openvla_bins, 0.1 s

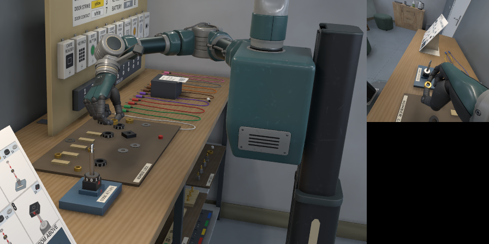R -180 8 1325, 28 95 12, -43 24 -87, 7, tips 18 30 106, 18 61 108, 7 44 67, -10 42 59, -21 40 54. Base. Camera 605, 6 -94 -32

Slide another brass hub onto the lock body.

125 131 116 129 115 123 13 128 128 128 128 128 128 128 128 128 128 128 128 128 128 128 128 128 128
